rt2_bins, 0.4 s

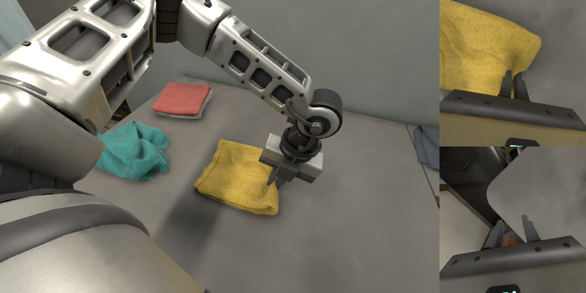R 289 -222 953, 0 1 -100, 24 97 1, 38. L 382 82 806, -2 12 -99, 18 -98 -12, 7. Base. Head 36 46. Camera 106 47 1181, 57 41 -72, 58 -81 0

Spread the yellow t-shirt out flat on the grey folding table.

0 128 128 128 128 128 128 166 127 137 163 108 124 130 238 128 128 128 128 128
